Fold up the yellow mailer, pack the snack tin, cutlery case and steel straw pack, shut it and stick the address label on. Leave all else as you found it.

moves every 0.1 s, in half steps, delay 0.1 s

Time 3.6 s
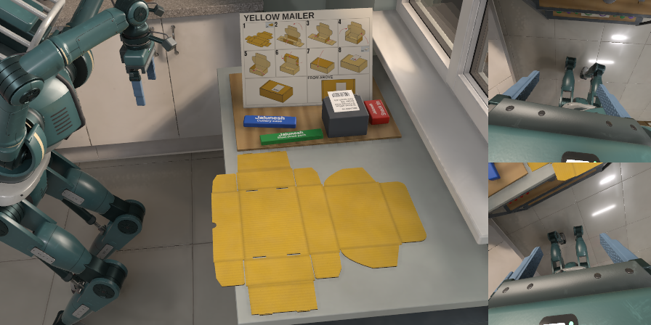C540 R426686550500600501491501400110e371646500 L406703623501600499492499400110e377662692

hold
Re510508492
Re525522482
Re535532476
Re537536477
Re536536482
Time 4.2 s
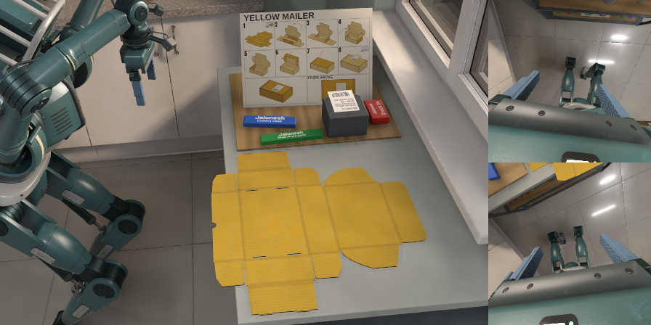C540 R426686550500600501492501400110e375650497 L406703623501600499492499400110e377662692

Re537538485
Re538540487
R500502500e537540492
Re531532495
hold
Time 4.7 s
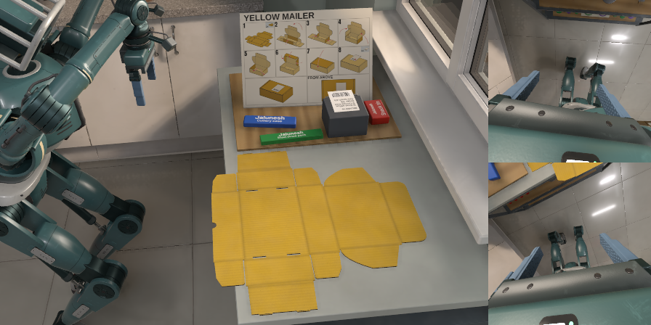C540 R426687550500600501492501400110e385660493 L406703623501600499492499400110e377662692

hold
R500500500
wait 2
R500496500 L500496500
R500484500e502486501 L500484500e500484500
R500468500e502468501 L500468500e500466500
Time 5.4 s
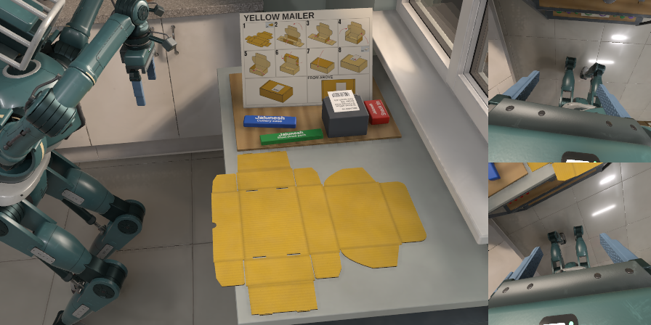C540 R426686550500600501492501400110e387661493 L406703623501600499492499400110e377662692

R499454502e502456501 L500454500e500456500
R499446502e500452504 L500446500e499454497
R500448500e500454504 L500448500e499454497
R501458498e500458500 L500458500e500458500
R500460500e501460498 L500460500e500460500
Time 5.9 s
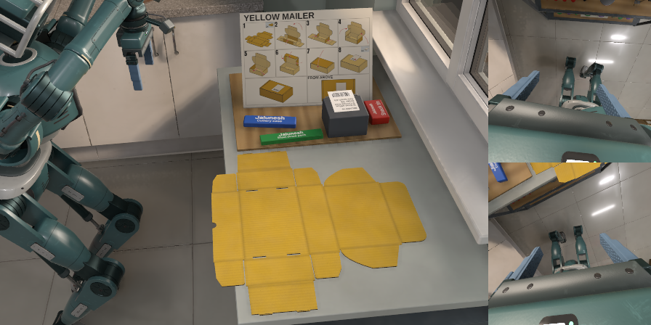C540 R426674550500600501492501400110e387651493 L406691623501600499492499400110e377651691

R500460500e500460500 L500460500e500460500
R500462500e500460500 L500462500e500460500
R500472500e500464496 L500472500e501462503
Re501478494 Le501478503
L500498500
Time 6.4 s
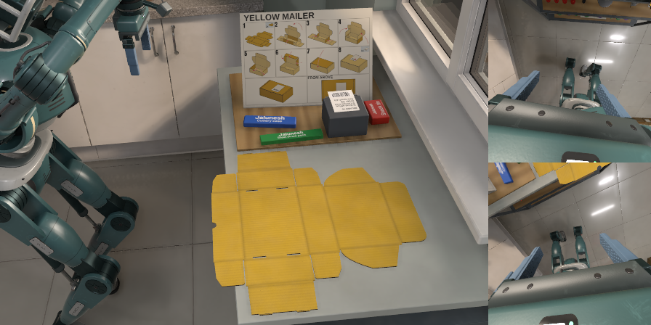C540 R426664550500600501492501400110e387639492 L406681623501600499492499400110e377640692

hold
hold
hold
hold
B501498500
B502496501
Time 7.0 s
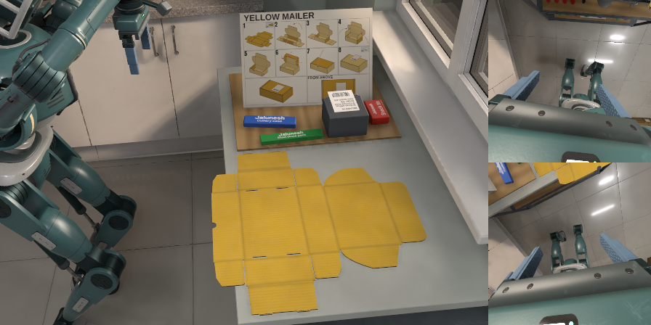C540 R426664550500600501492501400110e387640492 L406681623501600499492499400110e377640691

B504492502
B506489503
B508486503
B509483504
B510480504
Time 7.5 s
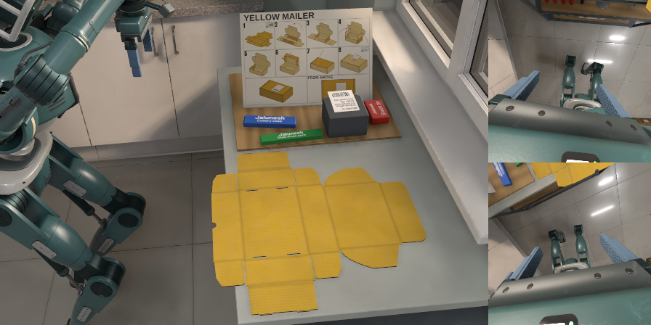C540 R428664546500600501492501400110e390640488 L408681619501600499492499400110e378640687

B512477505
B514474506
B515472507
B516470507
B516469507
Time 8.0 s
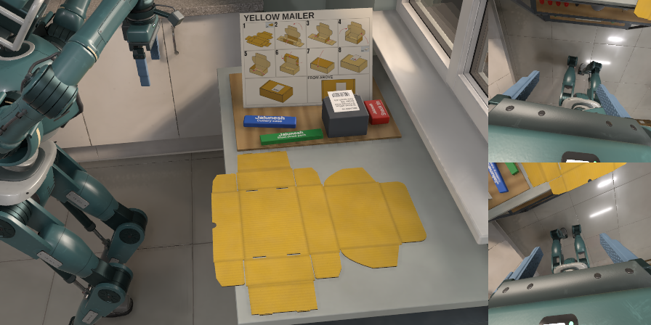C540 R434664535500600501494501400110e397640476 L413681608501600499494499400110e382640675

B518466507
B519464508
B520463509
B520462509
B520461509
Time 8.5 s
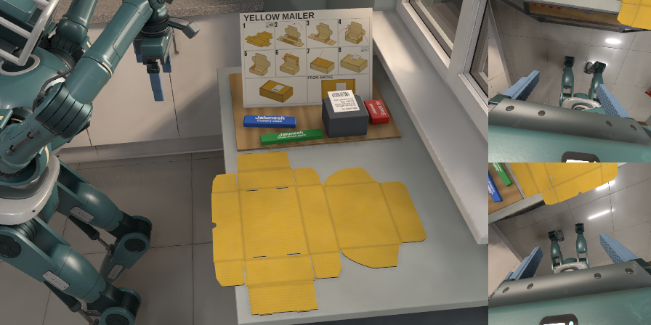C540 R444664519500600501497501400110e408640460 L420681591501600499497499400110e387640658

B521460509
R501500498 B522460509
B522460509
B521460509
B521460509
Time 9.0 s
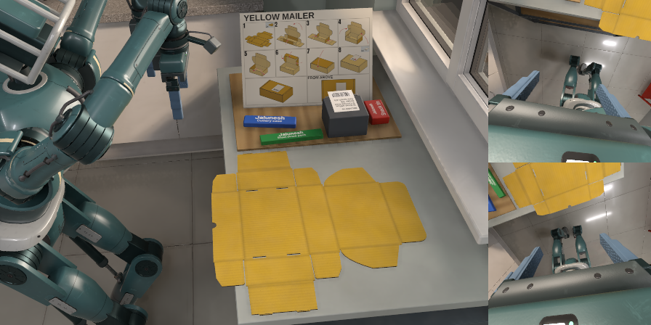C540 R456664501500600501501501400110e422640440 L430681572501600499501499400110e394640638

B521461509
B520462509
B519464508
B519464508
B518466508
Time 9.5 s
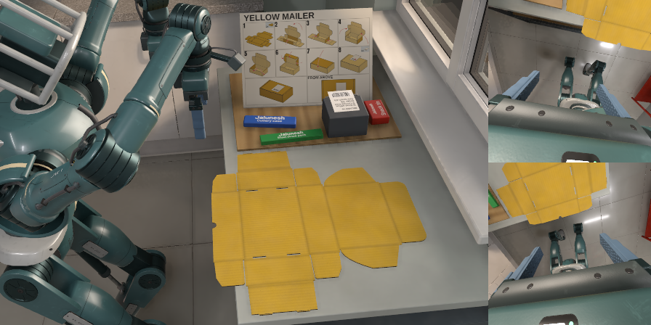C540 R467664484500600501504501400110e436640422 L439681554501600499504499400110e401640619

B517467507
B516470507
B515472506
B514475506
B512477505
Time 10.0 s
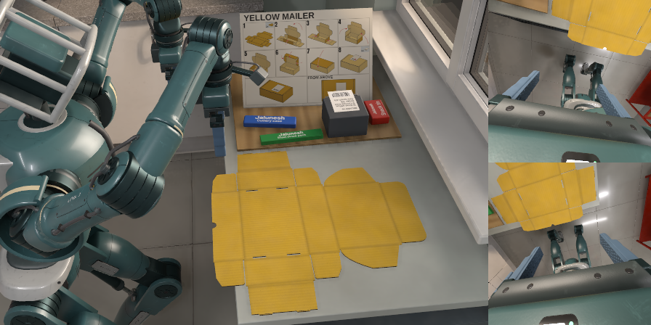C540 R478664469500600501507501400110e450640405 L448681539501600499507499400110e409640601

B510480505
B509483504
B508486503
B506489502
B504492502
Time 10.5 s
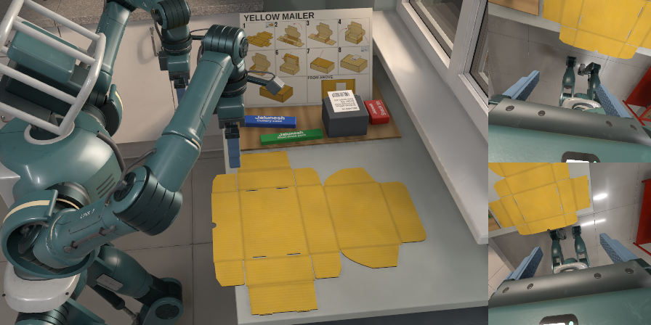C540 R484664462500600501508501400110e455640399 L453681531501600499508499400110e412640594

B502495501
hold
hold
hold
R526550499501500498470e501508487 L538538495499500497470
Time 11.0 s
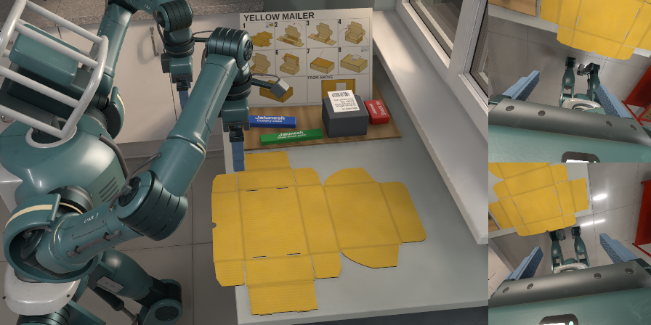C540 R485664460500600501509501400110e457640397 L454681529501600499508499400110e413640592

R551600496503500495500e512526477 L577574492498500496500
R560616496503500495500e520540477 L591588503498500496500
R553604501503500495500e525544485 L587582514497500494500
R545598506504500493500e525544489 L580578522495500492500
R548600505504502493500e523544493 L580576522495500492500
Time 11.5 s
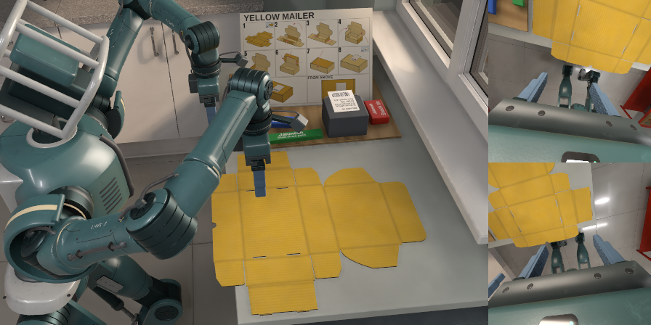C540 R496686460503600503508502400081e460647393 L471697530504600498509498400080e423644591

R549600503503502495500e525550496 L583576521497500494500
R549600503503500495500e527556497 L583578521497500494500
R546598504504500493500e525552501 L583578521497500494500
R546598504504500493500e521548503 L581576520497500494500
R546598504503500495500e519546507 L583578521497500494500
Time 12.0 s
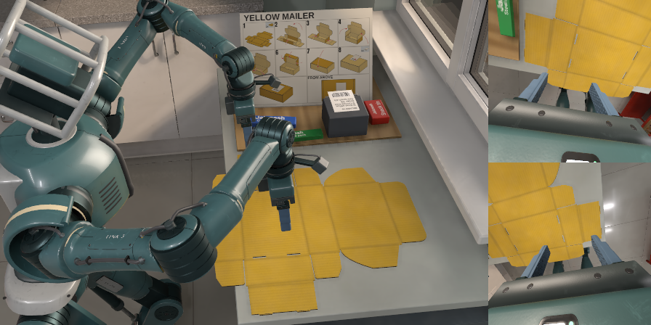C540 R510715461509599506508505400080e468662393 L494719536509599494508494401080e436655589

R549600503503500495500e519546511 L583578521498500492500
R548598505504500493500 L582578523498500492500
R546598504 L580576522497500494500
R542600504502500497500 L576580522
R536600503 L569584517
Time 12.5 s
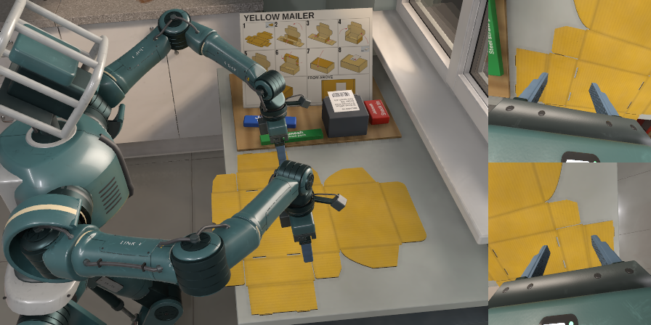C540 R521738462513599509508508401080e472673396 L514738541514599492508491401080e445664585

R523586500 L547578511
R512566500 L525564505e523532481
R503540499 L508542502
R500520500 L503522499
R500512500
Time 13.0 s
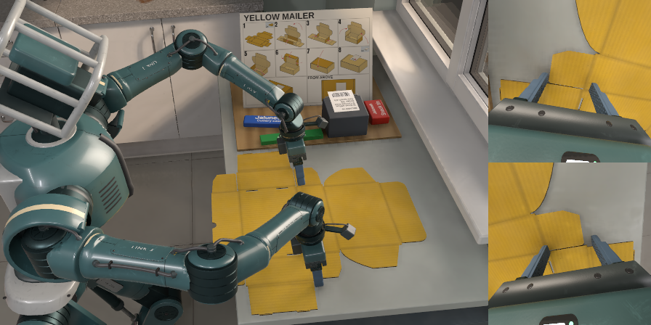C540 R527758463513599509508508401080e475684400 L524756543514599492508490401080e453675579

hold
hold
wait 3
L503502499
hold
hold
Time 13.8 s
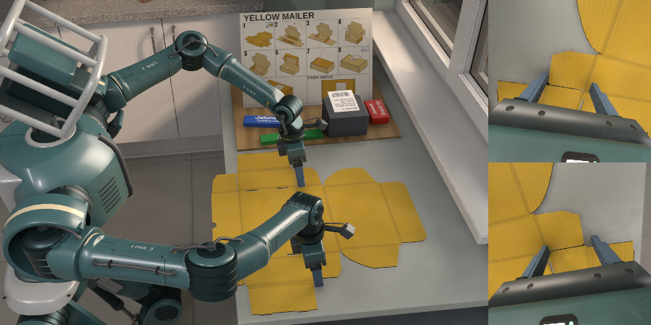C540 R527758463514599508508507401080e475684401 L524757543515599492508490401080e453676579

hold
R495508509 L497502494
R489504514 L492502486e498504503
R487504506 L493502477e503510499
R489504491 L497502473e506510494
R493504473 L501500459
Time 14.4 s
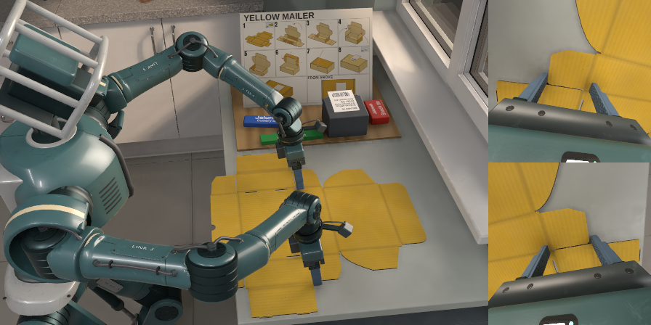C540 R526758463514599508508507401080e475684400 L523757541515599493508492401081e454677579

R499504462 L502500450
R501504463 L503500451
R500500477503500502470 L505496464497500501500
R491476499499500506500 L518470485500502512500
R479450524496500511500 L529450498501502522500
